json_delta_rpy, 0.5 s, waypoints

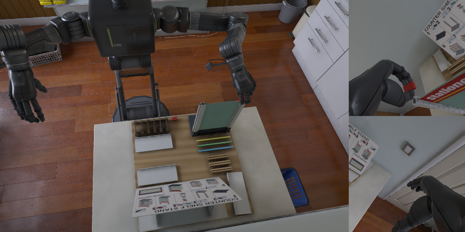R 472 -281 1317, 0 0 -100, 100 0 0, 96, tips 15 -12 123, 21 106 124, 4 106 125, -13 107 122, -28 104 102. L 462 477 1193, 19 34 -92, -97 -7 -23, 15, tips 16 -31 124, 24 -61 125, 7 -61 125, -10 -42 56, -22 -42 51. Base. Camera 930 76 1981, -47 11 -88, 15 99 4

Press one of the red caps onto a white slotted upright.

{"right": {"position": {"x": -0.5, "y": 0.1, "z": 0.2}, "rotation": {"roll": -0.1, "pitch": 0.4, "yaw": 0.0}}, "left": {"position": {"x": -20.0, "y": 27.5, "z": -7.2}, "rotation": {"roll": 0.3, "pitch": -0.5, "yaw": -1.2}, "grip": 0.00, "thumb": {"thumb_x": 1.5, "thumb_y": -15.2, "thumb_z": -4.4}, "index": {"index_x": -1.3, "index_y": 8.3, "index_z": -2.7}, "middle": {"middle_x": -0.5, "middle_y": 7.6, "middle_z": -3.0}, "ring": {"ring_x": 0.5, "ring_y": 1.3, "ring_z": 1.0}, "little": {"little_x": 0.4, "little_y": 0.0, "little_z": -0.1}}, "base": {"forward": -0.1, "left": 0.2, "turn_left": 0.0}}
